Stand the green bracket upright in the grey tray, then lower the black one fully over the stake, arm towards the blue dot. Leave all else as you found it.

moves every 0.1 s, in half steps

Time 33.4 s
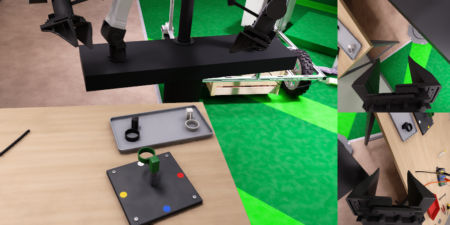C537 R443615475525583450461462417075 L561621500461591485533529590075

R500500500500500500495
R505498491497494503500
R513496478494486507492
R525492449487472516500
R538488418478456526495
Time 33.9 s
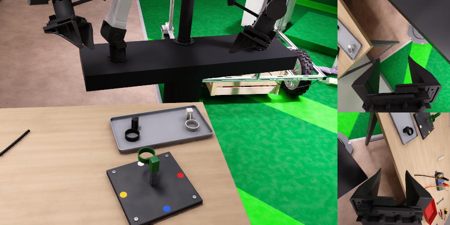C537 R446615473528583452469460414060 L561621500461591485533529590075

R546484389467444537500
R546478367459436544494
R545474353454434551500
R542476341451434554495
R545482338448434557500
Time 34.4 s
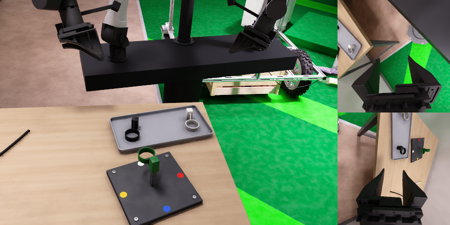C537 R460613453533580449518442421049 L561621500461591485533529590075

R546486335446432558495
R546490335445430561500
R547494337443428563500
R550496338440428565500
R553500341440428567500
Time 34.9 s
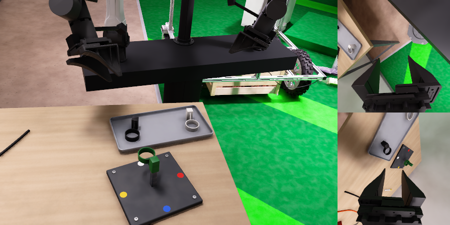C537 R473613428535575443564437456044 L561621500461591485533529590075

R557502340440428567500
R557506340439428568500
R557508342439430569500
R557514346441430569500
R554516354443434568500
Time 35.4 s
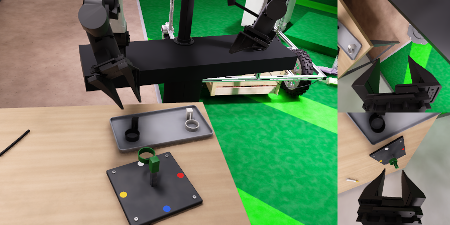C537 R487615403536569437591458507044 L561621500461591485533529590075

R550516360447440562500
R542516378451448556500
R533514394457456549500
R526510414465466542500
R520506432472474533500
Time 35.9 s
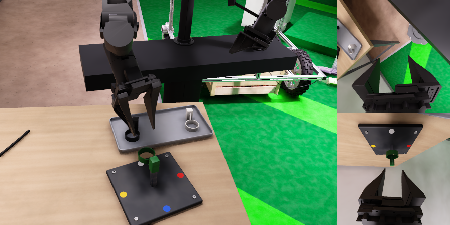C537 R495619386537564433591488539044 L561621500461591485533529590075

R513502447477482524500
hold
R503500471
R503500475490496508500
hold
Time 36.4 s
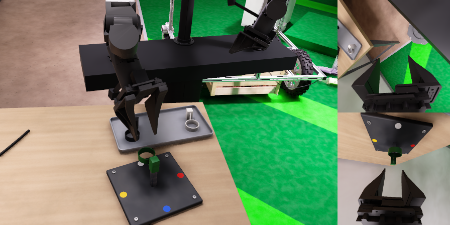C537 R496619383537563432589496545044 L561621500461591485533529590075

hold
hold
R504502479
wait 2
R512522480501502504497
R519540477508506503495
R527558466510508504500
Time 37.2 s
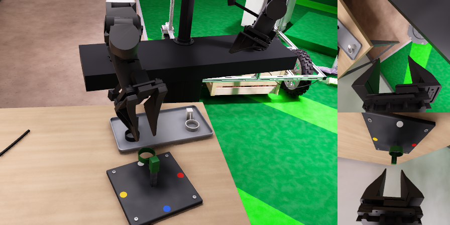C537 R496619382536563431589498545039 L561621500461591485533529590075

R533572459513510506500
R534574461513512506500
R529570465513512506496
R521562472510512504500
R516552476510512504500
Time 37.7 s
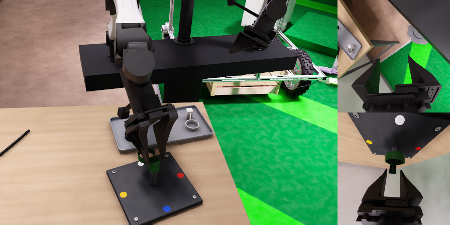C537 R502628374533565432591498542035 L561621500461591485533529590075

R512542480
R509536486
R506532493
hold
hold
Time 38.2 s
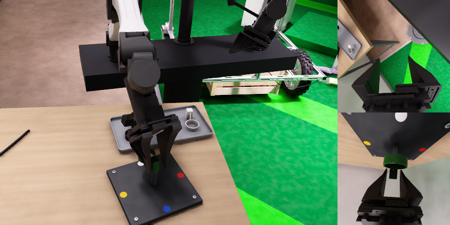C537 R503631370530566431592499539035 L561621500461591485533529590075

R503524503507504501488
hold
R503524503507504501500
hold
R503524503507504501493
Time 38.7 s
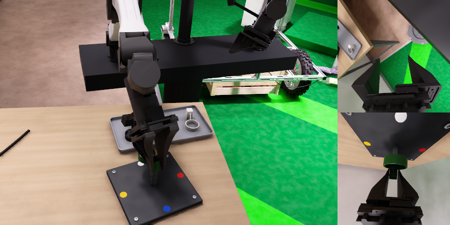C537 R503631370530566431592499539023 L561621500461591485533529590075

hold
R506524504507502501497
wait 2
R505498502502502499500
R503472501497502499500
R502448499490500497500
R501426497486500497500
R499410498483500496500
R499396498481500495500
R499388498481500495500
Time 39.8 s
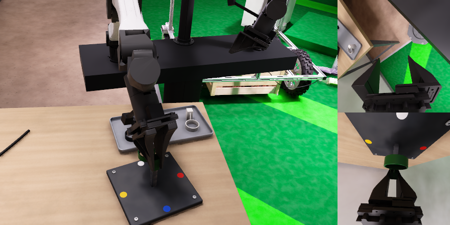C537 R503628370530565430592499539017 L561621500461591485533529590075

R500388500479500496500
R500394500481500495500
R501402502481500495500
R501416502
hold
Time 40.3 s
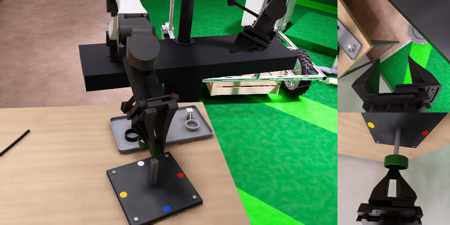C537 R502617370531560426592500538017 L561621500461591485533529590075

hold
hold
R507460517490502497500
R511462534
R518464566490504497500
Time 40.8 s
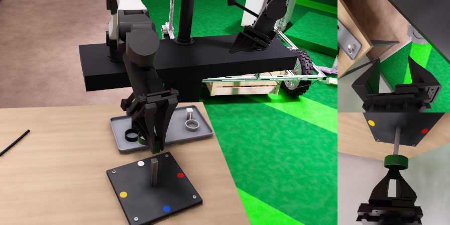C537 R502617372531560426592500539017 L561621500461591485533529590075

R523462590
R531466606488508496500
R532476612487510494500
R527490612489516494500
R521506612491520495500
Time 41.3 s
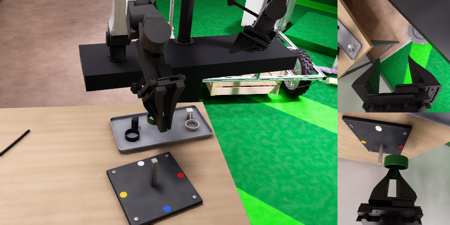C537 R507620394530563428592500538017 L561621500461591485533529590075

R517518607494522496500
R515522602496524495500
R513524585493522494500
R508532570493522494500
R504556543494518496500
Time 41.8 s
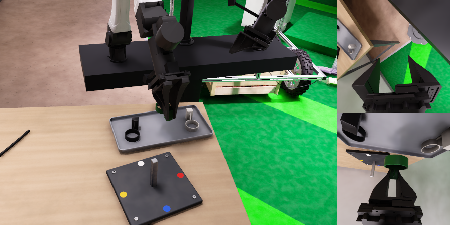C537 R510631416523567429595500531017 L561621500461591485533529590075

R501580523497516499500
R500582506
R504578494
R503572492
R504558494
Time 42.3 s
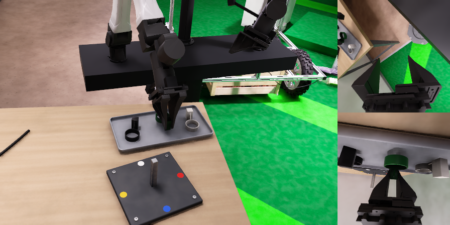C537 R509645420519568429596500526017 L561621500461591485533529590075

R506540493
R503536497
R500536504
hold
hold
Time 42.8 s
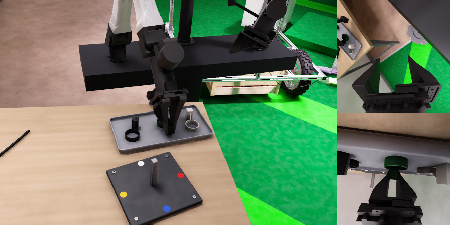C537 R510645418521564426597499526017 L561621500461591485533529590075

hold
R496530512505502502521
R497524510
R499520507
R500516506503502501500
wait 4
R496490517
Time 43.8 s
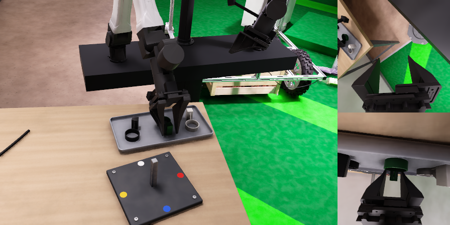C537 R510646418521564426597499526038 L561621500461591485533529590075

R490464528501504502500
R481436544501506502500
R468412560500512500500
R441420562500526500500
R414450560504540500500
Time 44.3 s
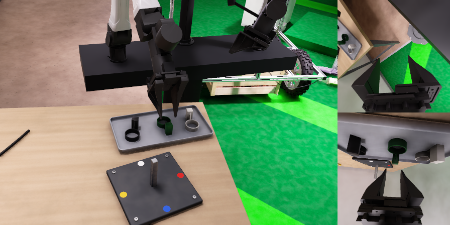C537 R507632423519560422597498522038 L561621500461591485533529590075

R396496557512550504500
R388528553517556506500
R390538548517556506500
R401530544512552504500
R418518537507544501500
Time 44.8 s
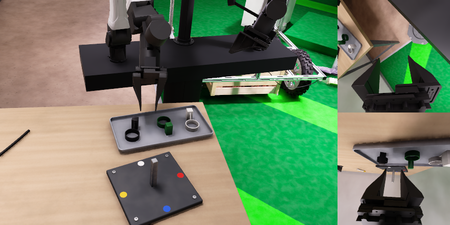C537 R492635429498565424600499496038 L561621500461591485533529590075

R435508530503538501500
R447506523503532501500
R459506521
R466506518503518501500
R472504517
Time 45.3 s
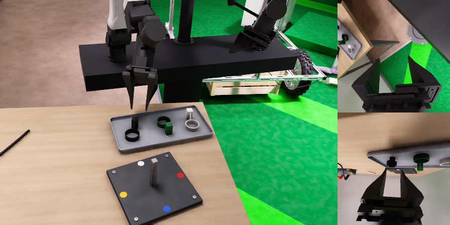C537 R486636431488566426599499484038 L561621500461591485533529590075

hold
hold
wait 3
R491516493500502500500
R498528473499496498497
R499534453497496497500
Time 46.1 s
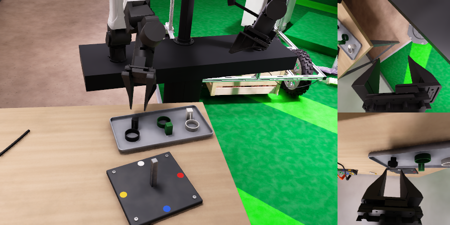C537 R486636431488566426598498482035 L561621500461591485533529590075

R501538437494494496500
R503530436
R505514438
R509500441487494494500
R511494446
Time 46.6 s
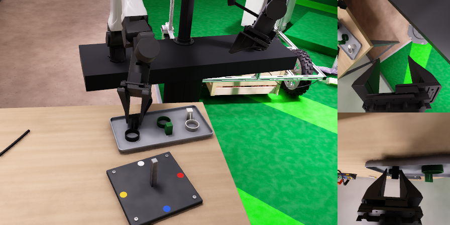C537 R484645425488567427598499482035 L561621500461591485533529590075

hold
hold
R508490471
R507490474492496497488
hold
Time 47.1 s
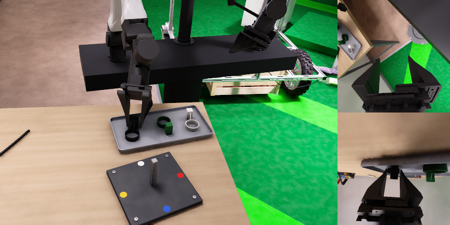C537 R484645422489565425599497483028 L561621500461591485533529590075

hold
hold
hold
R504494479496498500490
hold
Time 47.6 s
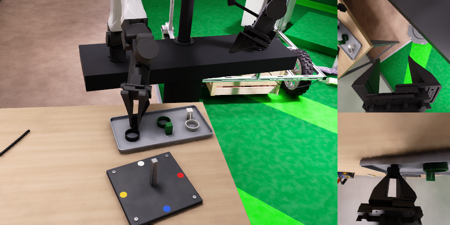C537 R484645422490565424599497484017 L561621500461591485533529590075

R505494481496498500493
hold
R503494481496498500493
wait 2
R503466486
R502438488
R503400486495496498500
R504370479494492496500
R507370454496482495500
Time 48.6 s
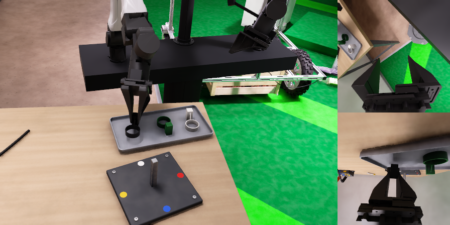C537 R485638421490564424599496484016 L561621500461591485533529590075

R511394429500470494500
R514428404500458494500
R519458387498448494500
R528490381501442493500
R535504383503438492500
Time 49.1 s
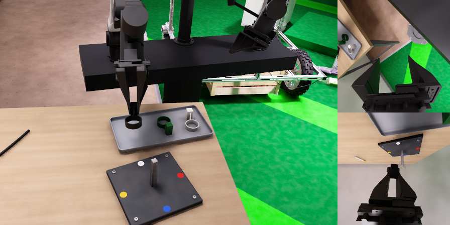C537 R486619401507557418599490501016 L561621500461591485533529590075

R538498386501436491500
R540488389496438491500
R541492404496444491500
R543504418497452493500
R553518434496466495500
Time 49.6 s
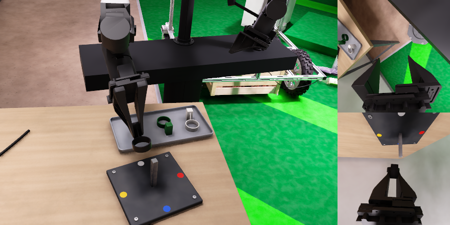C537 R492614378533551421594486530016 L561621500461591485533529590075

R558530447497478497500
R554536463499488498500
R545532473
R538520481
R526508485
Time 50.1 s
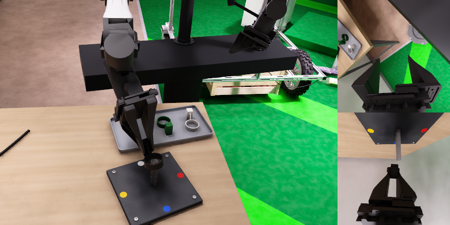C537 R499619372540551424591485538016 L561621500461591485533529590075

hold
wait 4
R514526497500494500500
R517548504504490500500
R520560507506488500500
R521568509
